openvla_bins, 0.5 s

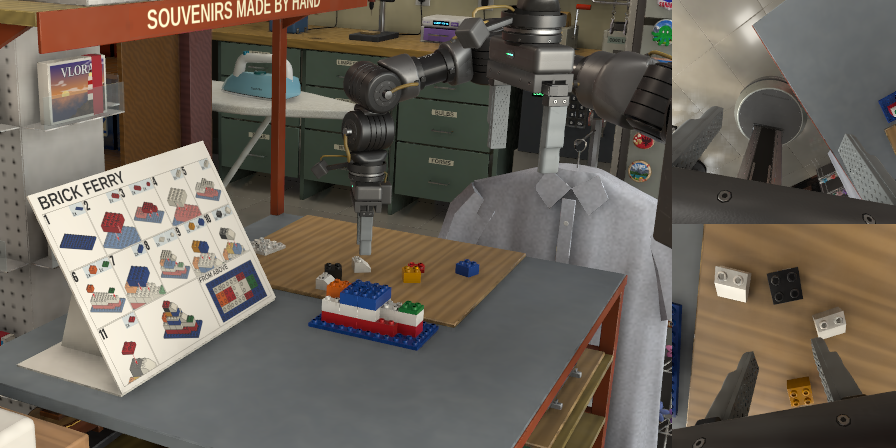R 51 35 1775, -3 96 29, -5 -29 96, 51. L 209 -84 1102, -3 95 30, -31 -29 91, 110. Base. Camera 639, 3 -95 -30

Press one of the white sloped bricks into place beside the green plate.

125 130 166 128 112 123 119 128 128 128 128 128 128 255 128 128 128
